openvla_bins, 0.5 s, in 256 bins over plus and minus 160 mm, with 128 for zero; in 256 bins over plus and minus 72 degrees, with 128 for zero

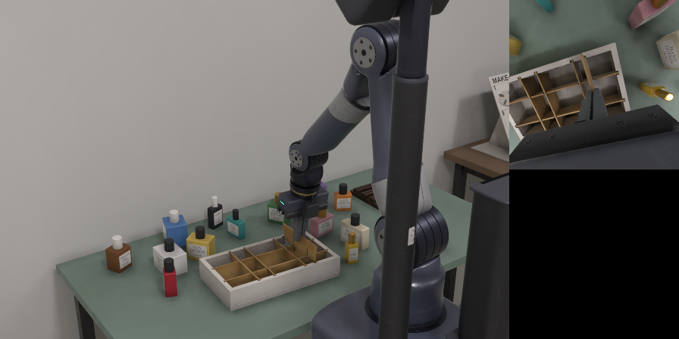R 106 155 1680, -6 85 52, 88 -20 44, 2. Base. Camera 899, -2 -92 -39

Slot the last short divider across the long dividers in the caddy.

127 136 132 127 129 127 0 128 128 128
